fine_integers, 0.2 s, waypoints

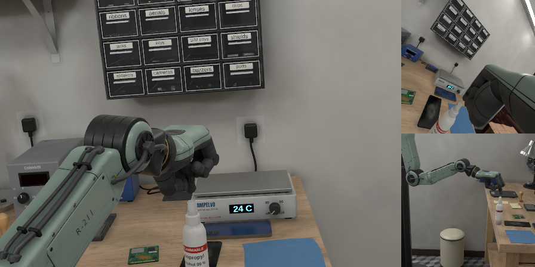R 658 264 197, 46 21 -86, 78 36 51, 0, tips 27 53 96, 23 58 149, 8 52 90, -14 48 80. Camera 137 -397 488, 62 75 -23, 75 -65 -8
65838,26406,19697,15026,23431,6409,0,2698,5284,9640,2310,5761,14898,807,5249,8952,-1369,4808,8012

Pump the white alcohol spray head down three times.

65947,26482,18524,15021,23418,6426,0,2703,5343,9617,2258,5876,14966,806,5248,8941,-1371,4808,8002
